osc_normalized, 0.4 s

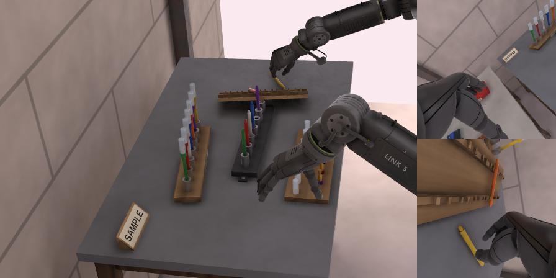R 525 -497 839, 26 -42 -87, 86 52 0, 10, tips 12 24 105, 13 55 106, 5 37 63, -8 34 55, -18 33 50. L 363 437 1117, 0 0 -100, -100 0 0, 81, tips 13 10 103, 18 -89 104, 3 -90 105, -11 -90 102, -24 -88 86. Base. Camera 217 1435 1929, 23 -80 -56, -97 -22 -9

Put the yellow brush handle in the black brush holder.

[0.007, 0.001, -0.141, 0.000, 0.000, 0.000, 0.76, 0.000, 0.000, 0.000, 0.000, 0.000, 0.000, 0.000, 0.000, 0.000, 0.000, 0.000, 0.000, 0.000, 0.000, 0.000, 0.000, 0.000, 0.000, 0.000, 0.000, 0.000, -1.00, 0.000, 0.000, 0.000, 0.000, 0.000, 0.000, 0.000, 0.000, 0.000, 0.000, 0.000, 0.000, 0.000, 0.000, 0.000, 0.000, 0.000, 0.000]
